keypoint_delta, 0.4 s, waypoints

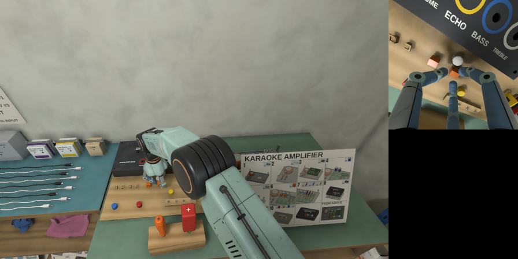R -157 719 480, 1 100 -1, 99 -1 11, 25, tips 0 -21 146, 18 10 147, -18 10 147. Base. Camera 762, 0 66 75, 100 0 0

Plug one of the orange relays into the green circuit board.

R500512500495500500504500501t500500500i500500500m500500499 B500500500
